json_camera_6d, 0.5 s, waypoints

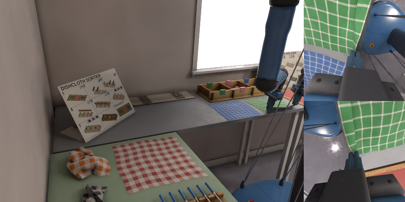R 932 12 1537, -4 87 49, -34 -48 81, 2. L 730 39 1468, -4 87 49, 33 47 -82, 2. Base. Camera 629, 0 -93 -38
{"right": {"position": [0.932, 0.012, 1.537], "rotation": [-0.940, 0.129, -0.314, -0.337, -0.477, 0.812], "gripper": 0.002}, "left": {"position": [0.730, 0.039, 1.468], "rotation": [0.941, -0.129, 0.312, 0.334, 0.473, -0.815], "gripper": 0.002}, "base": [0.000, 0.000, 0.000]}

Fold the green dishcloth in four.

{"right": {"position": [0.932, 0.019, 1.537], "rotation": [-0.940, 0.132, -0.314, -0.337, -0.480, 0.810], "gripper": 0.000}, "left": {"position": [0.731, 0.047, 1.468], "rotation": [0.942, -0.130, 0.311, 0.334, 0.476, -0.814], "gripper": 0.000}, "base": [0.000, 0.000, 0.000]}
